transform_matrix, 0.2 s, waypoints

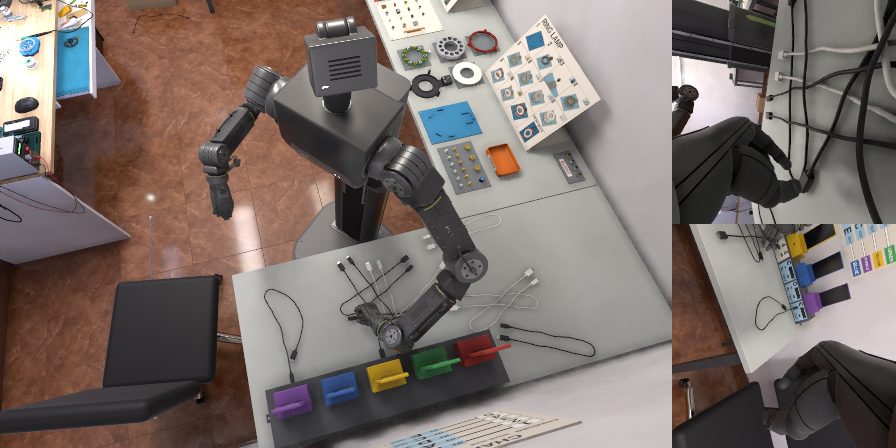R 338 -253 968, 39 -18 -90, 43 91 0, 15, tips 13 20 104, 13 59 105, 5 36 62, -9 33 55, -18 33 50. L 334 287 816, 39 -45 -81, 75 66 0, 5, tips 12 -27 104, 13 -53 105, 5 -37 62, -8 -34 55, -18 -32 50. Base. Camera 532 347 2103, -30 -23 -93, -58 82 -1
right matrix: -0.819 0.425 0.386 0.338 0.384 0.905 -0.183 -0.253 -0.427 -0.001 -0.904 0.968; gripper: 0.015; thumb: 0.013 0.020 0.104; index: 0.013 0.059 0.105; middle: 0.005 0.036 0.062; ring: -0.009 0.033 0.055; little: -0.018 0.033 0.050
left matrix: -0.530 0.753 0.389 0.334 0.607 0.658 -0.445 0.287 -0.591 0.000 -0.806 0.816; gripper: 0.005; thumb: 0.012 -0.027 0.104; index: 0.013 -0.053 0.105; middle: 0.005 -0.037 0.062; ring: -0.008 -0.034 0.055; little: -0.018 -0.032 0.050
base: 0.000 0.000 0.000

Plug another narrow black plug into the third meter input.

right matrix: -0.820 0.420 0.390 0.338 0.378 0.908 -0.183 -0.253 -0.431 -0.003 -0.902 0.968; middle: 0.005 0.036 0.061; ring: -0.009 0.034 0.054
left matrix: -0.529 0.752 0.392 0.329 0.607 0.659 -0.444 0.291 -0.593 0.003 -0.806 0.805; gripper: 0.004; index: 0.013 -0.052 0.105; middle: 0.005 -0.037 0.061; little: -0.018 -0.033 0.050
base: 0.000 0.000 -0.001
